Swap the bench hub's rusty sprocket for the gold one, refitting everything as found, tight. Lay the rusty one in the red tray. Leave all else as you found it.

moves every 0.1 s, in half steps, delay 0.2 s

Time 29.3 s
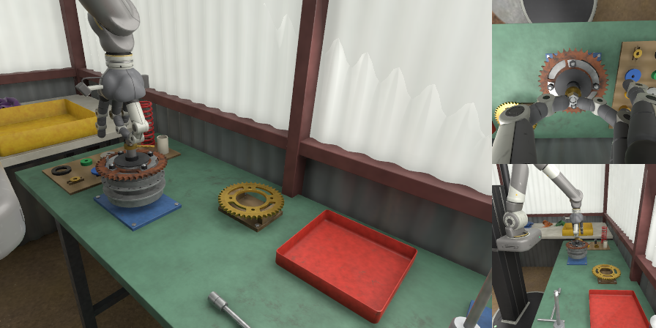C526 R430579439500600500423501564011t500480658i530595676m500515660r470603674e408447366

R499500497500402500500
R499500497500402500500
R501500498500424500500
R500502500500464500500
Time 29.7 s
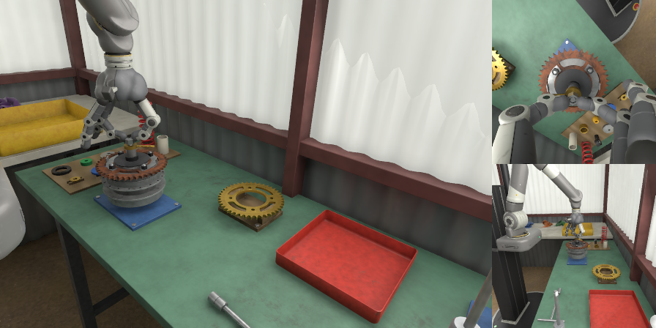C526 R430579438501600500400501502011t500480658i530595676m500515660r470603674e409447365

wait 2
Rt500507497i500499500m500488494r500504497
Rt500502499i500499500m500496498r500502499
R500500500499504502500t500499500i500501500m500501500r500501500
R500502500499510502500t500498500i500501500m500502500
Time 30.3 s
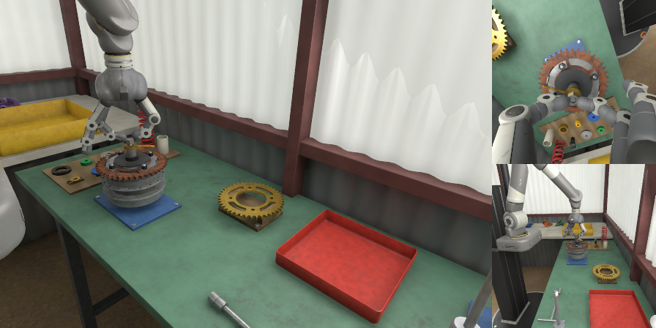C526 R430579438501600501406501467011t500480658i530595676m500515660r470602674e410447364

R500502500500544500500t500496500m500504500
R500500500500580500500t500495500m500505500r500499500
R499498502500596500500i500507497m500505500r500505497
R501500503500600500500t500499500i500516491m500503500r500514491
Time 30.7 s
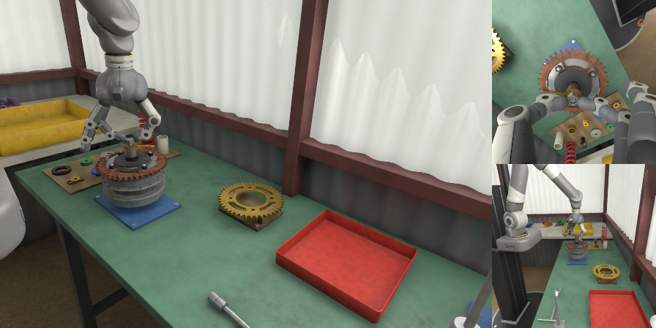C526 R430579438500600500400500491016t500478658i530596676m500517660r470603674e410447364

R502500501500598500500t500501500i500519489r500514491
R502500501500598500500i500516489r500508494
R500500500500598500500i500514490r500506495
R500500500500598500500i500510492r500508493
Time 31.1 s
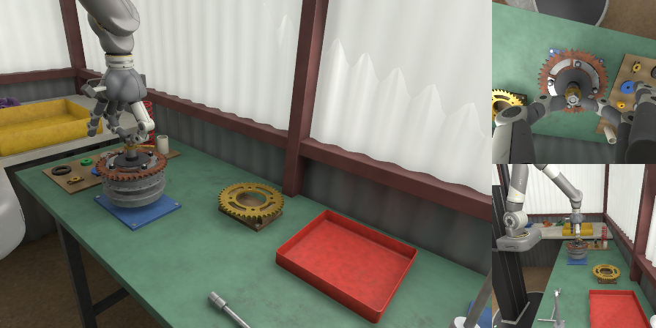C526 R430579439500600500416500554022t500476658i530609669m500521660r470613667e408447366

R502500501500598500500r500508493
R502498501500598500500r500506495
R502498501500598500500i500503497
R500500500500598500500
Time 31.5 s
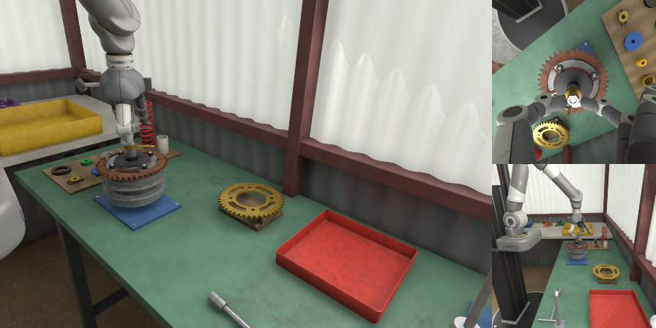C526 R430579439500600500486500599021t500477658i530622659m500521660r470622659e406447367

R500500500500596500500
R503500499500598500500
R503500499500598500500
R501500498500598500500
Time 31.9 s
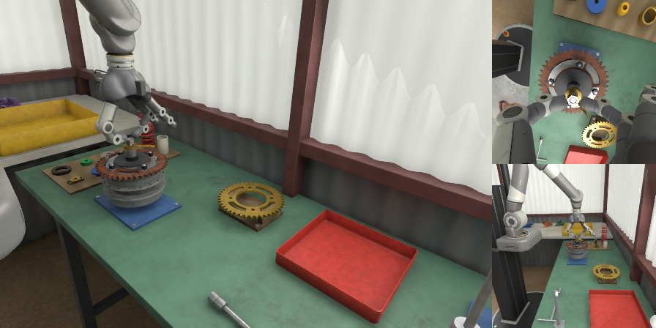C526 R430579439500600500558500582021t500477658i530622659m500521660r470624657e405447367

R499500497500598500500
R501500498500598500500
R501500498500596500500
R500500500500596500500
